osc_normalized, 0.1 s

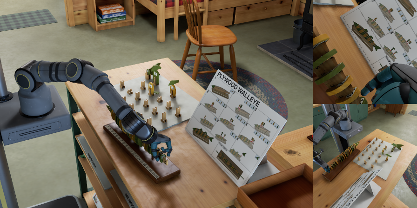R 415 -490 82, 5 -15 -99, 99 14 3, 22, tips 13 15 104, 13 63 105, 6 37 62. Base. Camera -118 -1549 1059, 36 76 -53, 90 -43 0

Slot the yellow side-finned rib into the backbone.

[0.027, 0.075, 0.079, -0.016, -0.016, 0.050, 0.18, 0.000, -0.016, 0.000, 0.000, 0.017, 0.000, 0.000, 0.000, 0.000, 0.000, 0.000, 0.000]
